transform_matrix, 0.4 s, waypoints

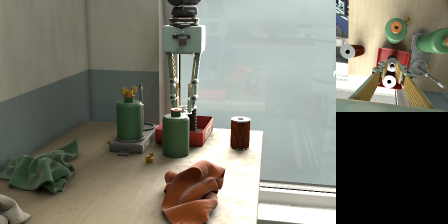R 417 633 122, 0 0 -100, 1 100 0, 31. Base. Camera -934 375 436, 95 22 -24, 22 -98 0
matrix: -1.000 0.007 -0.004 0.417 0.007 1.000 0.002 0.633 0.004 0.002 -1.000 0.122; gripper: 0.031
base: 0.000 0.000 0.000

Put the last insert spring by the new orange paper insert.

matrix: -1.000 0.007 -0.005 0.417 0.007 1.000 0.002 0.633 0.005 0.002 -1.000 0.128; gripper: 0.017
